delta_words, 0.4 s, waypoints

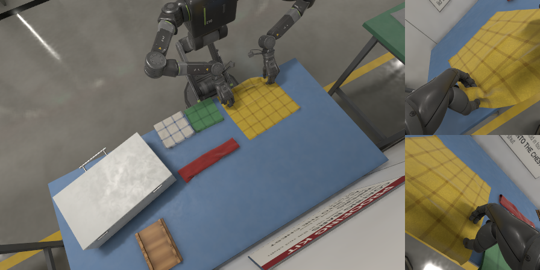R 67 1152 687, -3 100 3, 55 4 -84, 46, tips 15 16 124, 24 78 125, 7 77 126, -10 40 66, -22 39 60. L 308 1154 820, -1 100 1, -39 -1 92, 26, tips 15 -26 124, 23 -67 125, 6 -68 125, -10 -40 66, -21 -39 60. Base. Camera 2019, -6 92 38, 100 6 0

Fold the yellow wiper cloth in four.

R down 1 tipaway 0 open 1t499500501i500500500m499502500r500500500l501500500 L left 3 down 3 away 5 tipaway 0 open 17t500509501i500489501m501490501r500500500l500500500 B500500500
